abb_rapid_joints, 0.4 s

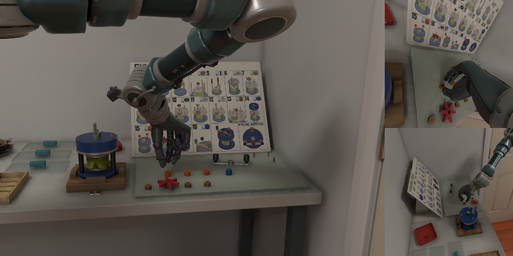R joints 95 74 -125 112 -143 62 -79, 488 -382 52, 0 0 -100, 77 -64 0, 16, tips 15 31 124, 24 63 126, 6 62 125, -10 40 66, -21 39 60. Torso joints 768. Base. Camera -369 -321 361, 96 -14 -26, -14 -99 1
MoveAbsJ [95.1,73.9,-125.5,111.7,-143.4,61.7,-78.8], vmax, fine, tool0;
g_MoveTo 16.3;
Set_thumb [15.3,31.2,124.1];
Set_index [23.6,62.6,125.7];
Set_middle [5.9,62.5,125.2];
Set_ring [-9.7,40.4,65.8];
Set_little [-21.2,39.2,59.5];
Set_torso [768.2];
Set_base [0.0,0.0,0.0];

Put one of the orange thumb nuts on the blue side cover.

MoveAbsJ [93.9,73.1,-125.6,110.8,-144.3,60.9,-77.5], vmax, fine, tool0;
g_MoveTo 16.1;
Set_thumb [15.3,31.1,124.2];
Set_index [23.6,62.8,125.8];
Set_middle [6.0,62.0,125.0];
Set_ring [-10.2,40.3,65.9];
Set_little [-20.9,39.2,59.9];
